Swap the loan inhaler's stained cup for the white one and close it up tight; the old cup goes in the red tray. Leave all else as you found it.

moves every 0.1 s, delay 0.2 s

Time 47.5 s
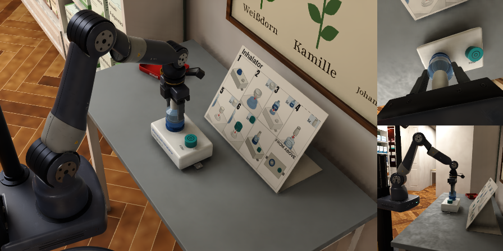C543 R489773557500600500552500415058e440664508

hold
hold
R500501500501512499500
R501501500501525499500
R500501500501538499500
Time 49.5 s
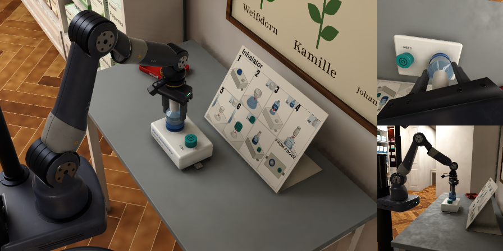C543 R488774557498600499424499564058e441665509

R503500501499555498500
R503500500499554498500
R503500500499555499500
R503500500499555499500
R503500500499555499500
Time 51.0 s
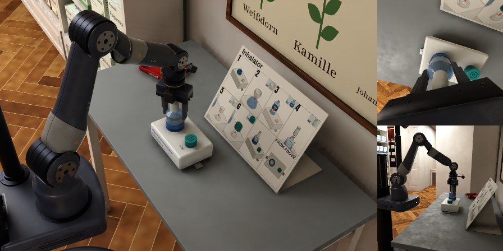C543 R489775557499600500588501453058e441665509

R501499499500500499510
hold
hold
hold
R500500499500498500500
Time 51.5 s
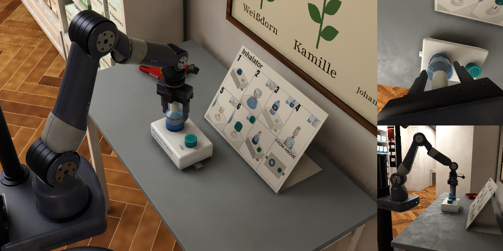C543 R489775557500600500586500449068e441665509

R500500499500488500500
R499499499500477500500
R499499499500465500500
R499499499500455500500
R500500499500451500500
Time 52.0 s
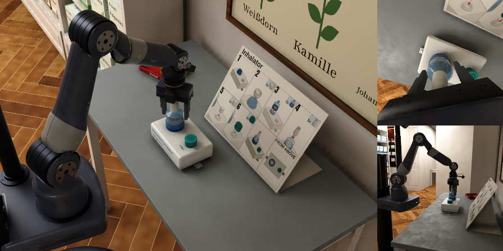C543 R489775557500600500596500471068e441665509

R500499499500451500500
R500499499499451501500
R499499499499451501500
R499500499500451500500
R500500498500451500500
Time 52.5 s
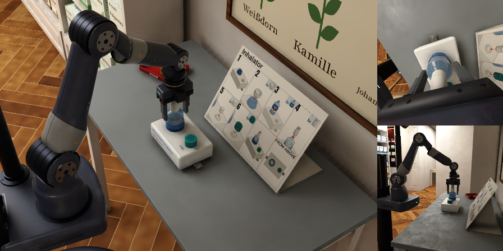C543 R489775557499600499581501559068e441665509

R500499499500451500500
R500499499500451500500
R499499499500452500500
R499500499500451501500
R500500499499451501500
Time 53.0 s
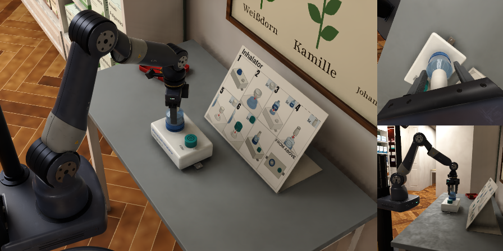C543 R489775557500600499500501600068e441665509

R500499499499451500500
R500499499500451500500
R500499498500451500500
R500500498500451500500
R499500499500452500500
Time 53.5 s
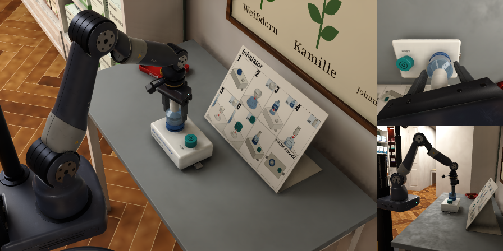C543 R489775557500600499420501560068e441665509

R499499499500459500500
R500499499500466500500
R500499499500476500500
R500499499500486500500
R499499499500493500500
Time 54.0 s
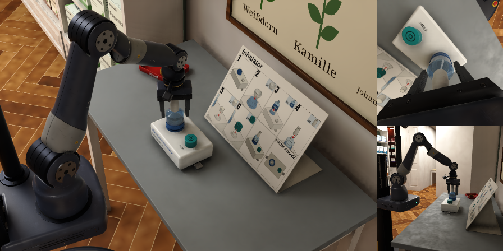C543 R489775557500600499401500487068e441664509

hold
hold
R500500499500500500477
hold
hold
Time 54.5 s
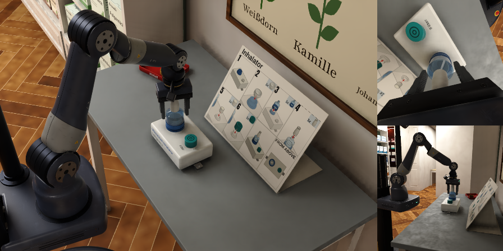C543 R488775557500600499403500477068e441664509

hold
R501499499500502500500
R501499499500512500500
R501499499500524500500
R500499499500538500500
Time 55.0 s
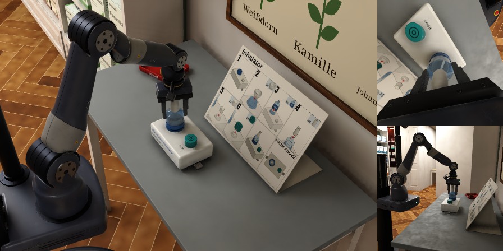C543 R488775557500600499402500480059e441665509

R500499499500548500500
R500499499500552499500
R500499499501553499500
R500499499501553499500
R500500499500552499500
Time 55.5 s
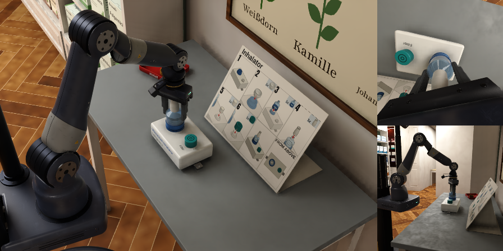C543 R488775557499600499419500558059e441665509

R500500499500553499500
R500500500500554499500
R500500500500554499500
R500500500500553499500
R500500500501553499500
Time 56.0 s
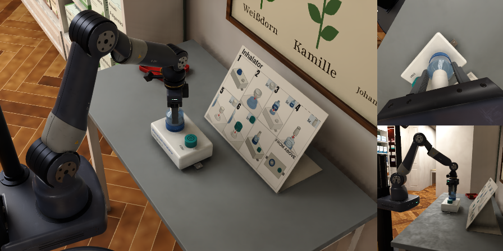C543 R488775557499600499506501600059e441665509

R500500500501552499500
R500500500501552499500
R500500500501552499500
R500500500501548499500
R501500500501543499500
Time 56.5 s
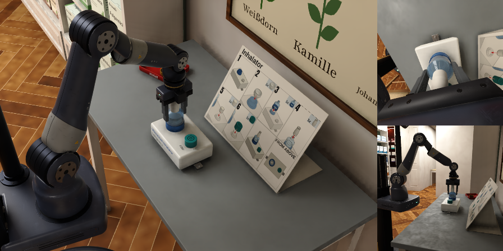C543 R488775557499600499587501549059e441665509

R501500500501536499500
R501500500500529499500
R501499500500524499500
R501499500500519498500
R501499500500514498500
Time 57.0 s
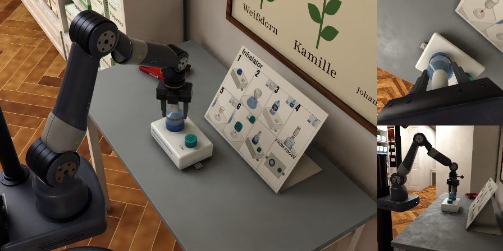C543 R488776557498600500598502482059e442665509

R501499500500510498500
hold
R500499499
hold
hold
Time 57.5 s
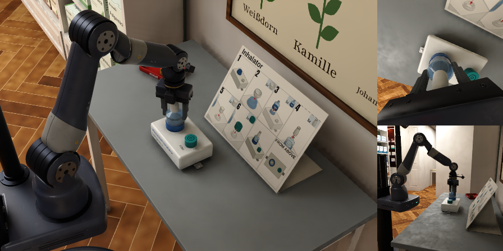C543 R488776557500600500594500466059e441665509

R500499499500503500516
hold
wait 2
R500497499500500500535
R500491499
R500482499
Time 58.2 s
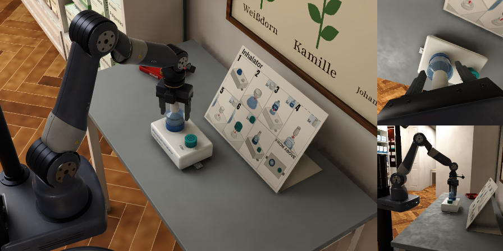C543 R489775557500600500593500464075e441665509

R499472499
R499465499
R500461499
R498461496501500499500
R494465493503500497500
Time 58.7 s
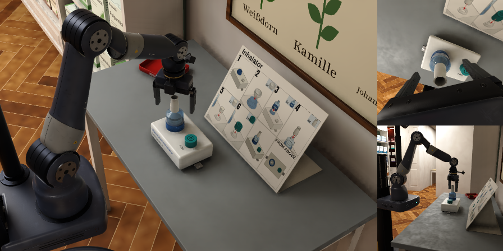C543 R489764557500600500593500464110e437662505

R488472487506500495500
R481480480508499492500
R477485476510499490500
R476488476511499489500
R480491479509499491500
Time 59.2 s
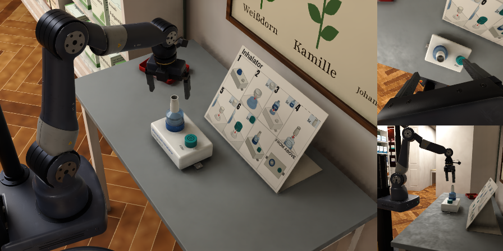C543 R484747552508599508594496465110e424655492

R486493485506499494500
R493496492503500497500
R497499496501500499500
R500500499
hold
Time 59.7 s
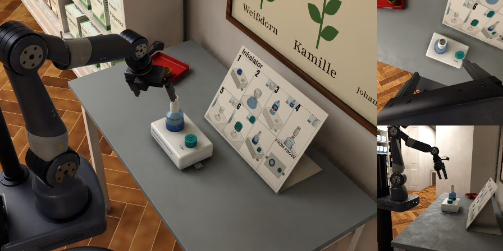C543 R474743543522595522593487465110e407652475

hold
hold
hold
hold
hold
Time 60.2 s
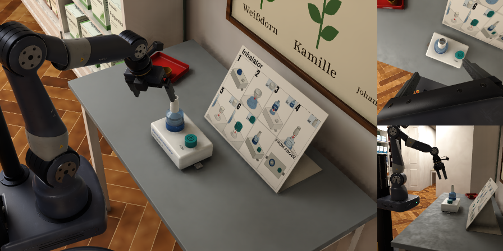C543 R474743543522595522593487465110e407652475

hold
hold
hold
hold
hold
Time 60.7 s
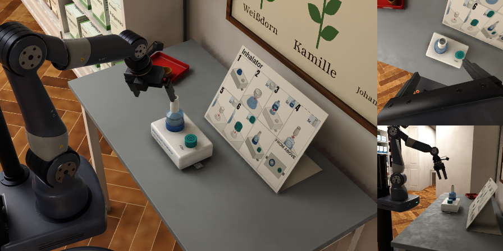C543 R474743543522595522593487465110e407652475

done
